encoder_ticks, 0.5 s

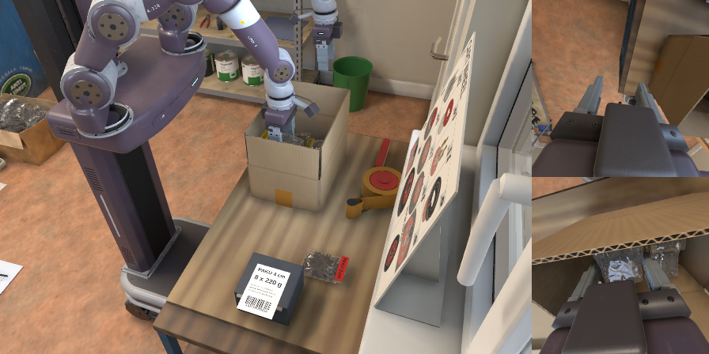R joints -30 35 21 93 -2 30 -147, 423 15 164, 2 -1 -100, 2 100 -1, 75. L joints 22 16 37 86 2 38 -24, 445 340 231, 7 0 -100, 0 -100 0, 60. Torso joints 750. Base. Camera 743 -815 896, -30 66 -69, 93 36 -6
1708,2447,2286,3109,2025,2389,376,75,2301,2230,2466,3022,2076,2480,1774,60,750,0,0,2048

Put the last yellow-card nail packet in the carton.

1705,2572,2337,3050,2009,2266,396,90,2300,2230,2466,3022,2076,2480,1774,60,750,0,0,2048
